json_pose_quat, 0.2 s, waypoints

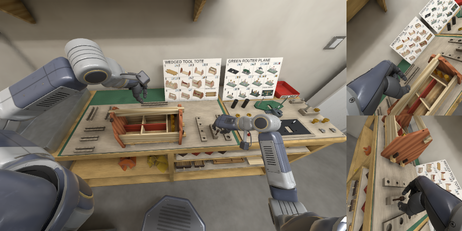R 499 -178 91, 26 -4 -96, 39 92 7, 10, tips 15 29 124, 15 66 125, 6 43 74, -10 41 66, -22 39 60. L 452 189 314, 9 -1 -100, -99 14 -9, 5, tips 15 -32 124, 16 -62 126, 6 -43 74, -10 -41 66, -21 -39 60. Base. Head 9 49. Camera 111 12 621, 65 10 -75, 15 -99 0
{"right": {"position": [0.499, -0.178, 0.091], "rotation": [0.134, 0.200, 0.971, 0.009], "gripper": 0.010, "thumb": [0.015, 0.029, 0.124], "index": [0.015, 0.066, 0.125], "middle": [0.006, 0.043, 0.074], "ring": [-0.010, 0.041, 0.066], "little": [-0.022, 0.039, 0.060]}, "left": {"position": [0.452, 0.189, 0.314], "rotation": [0.029, -0.657, 0.753, -0.033], "gripper": 0.005, "thumb": [0.015, -0.032, 0.124], "index": [0.016, -0.062, 0.126], "middle": [0.006, -0.043, 0.074], "ring": [-0.010, -0.041, 0.066], "little": [-0.021, -0.039, 0.060]}, "base": [0.000, 0.000, 0.000], "head": [0.151, 0.850]}

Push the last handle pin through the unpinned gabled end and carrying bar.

{"right": {"rotation": [0.137, 0.199, 0.970, 0.009], "gripper": 0.002, "thumb": [0.015, 0.034, 0.124], "index": [0.016, 0.058, 0.125], "ring": [-0.010, 0.041, 0.065], "little": [-0.021, 0.039, 0.060]}, "left": {"gripper": 0.007, "index": [0.015, -0.061, 0.125], "middle": [0.006, -0.045, 0.073], "ring": [-0.010, -0.040, 0.065], "little": [-0.021, -0.039, 0.059]}}
